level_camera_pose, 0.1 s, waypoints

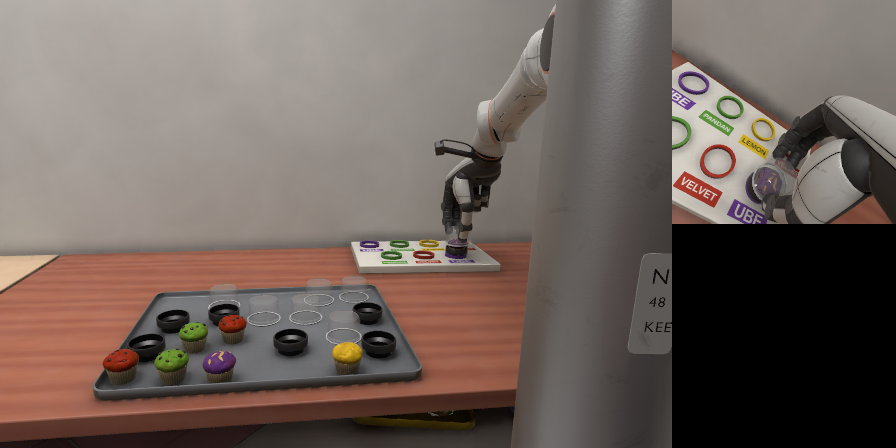R 293 257 1064, 0 100 2, -5 -2 100, 45, tips 21 33 176, 34 100 178, 9 99 178, -14 57 89, -30 56 80. Base. Camera 1143, 0 22 97, 100 0 0
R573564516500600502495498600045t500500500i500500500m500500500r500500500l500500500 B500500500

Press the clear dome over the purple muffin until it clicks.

R573559516500600502495498600031t500505499i500497500m500497499r500501496l501500497
